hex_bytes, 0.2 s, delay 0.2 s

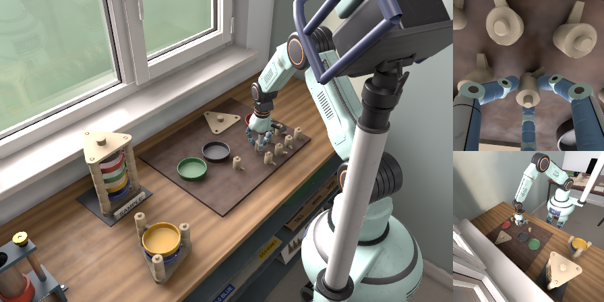R 147 998 1171, 0 100 1, -88 1 -48, 29, tips 0 -23 146, 19 11 147, -20 12 146. Base. Camera 1041, 1 66 75, 100 -2 0

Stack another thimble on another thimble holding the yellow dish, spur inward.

800800800800800800EF08008C778E6EC76E754904771760800800800
